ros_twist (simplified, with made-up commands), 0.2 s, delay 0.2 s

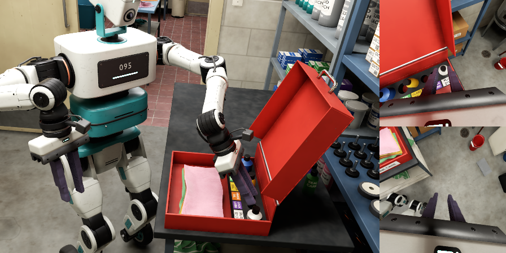R 434 -351 177, 17 3 -98, 21 -98 0, 32. L 691 68 114, 50 28 -82, 50 -87 0, 30. Base. Camera 1078 -620 780, -60 62 -51, 68 73 9

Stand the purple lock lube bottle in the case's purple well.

right_twist: {linear: {x: 0.000, y: 0.000, z: 0.000}, angular: {x: 0.00, y: 0.00, z: 0.00}}
right_gripper: {position: 0.032}
left_twist: {linear: {x: -0.095, y: 0.054, z: 0.013}, angular: {x: 0.02, y: -0.06, z: -0.56}}
left_gripper: {position: 0.030}
cmd_vel: {linear: {x: 0.000, y: 0.000}, angular: {z: 0.00}}
